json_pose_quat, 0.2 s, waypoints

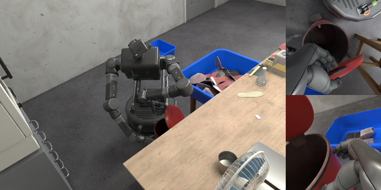R 486 121 318, -63 57 -53, 67 74 0, 81, tips 15 -1 124, 21 94 126, 4 94 125, -12 95 122, -27 96 107. L 382 177 571, -18 91 -38, 11 41 91, 24, tips 15 -27 124, 21 -66 125, 4 -66 125, -12 -66 122, -27 -69 109. Camera 1641 326 1793, -74 -18 -64, -12 98 -13
{"right": {"position": [0.486, 0.121, 0.318], "rotation": [0.452, -0.317, -0.815, -0.174], "gripper": 0.081, "thumb": [0.015, -0.001, 0.124], "index": [0.021, 0.094, 0.126], "middle": [0.004, 0.094, 0.125], "ring": [-0.012, 0.095, 0.122], "little": [-0.027, 0.096, 0.107]}, "left": {"position": [0.382, 0.177, 0.571], "rotation": [0.104, 0.005, -0.832, -0.545], "gripper": 0.024, "thumb": [0.015, -0.027, 0.124], "index": [0.021, -0.066, 0.125], "middle": [0.004, -0.066, 0.125], "ring": [-0.012, -0.066, 0.122], "little": [-0.027, -0.069, 0.109]}}

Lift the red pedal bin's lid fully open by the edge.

{"right": {"position": [0.485, 0.122, 0.318], "rotation": [0.453, -0.318, -0.815, -0.175], "gripper": 0.077, "thumb": [0.016, 0.003, 0.125], "middle": [0.004, 0.093, 0.125]}, "left": {"position": [0.394, 0.223, 0.599], "rotation": [0.127, -0.020, -0.824, -0.551], "thumb": [0.015, -0.028, 0.124], "middle": [0.004, -0.067, 0.125], "ring": [-0.012, -0.067, 0.122]}}
